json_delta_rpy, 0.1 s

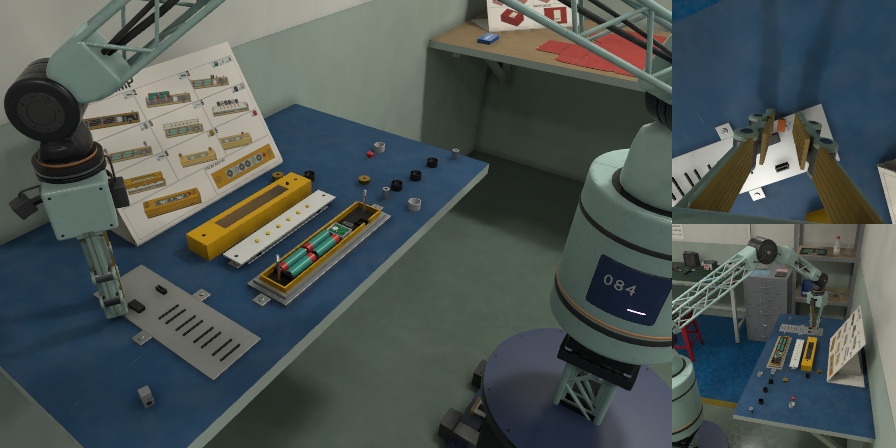R 760 -672 808, 0 0 -100, -49 -87 0, 29. Base. Camera 1061 3 1408, -66 -49 -58, -59 80 0

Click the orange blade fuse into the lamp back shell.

{"arm": {"grip": 0.11}}
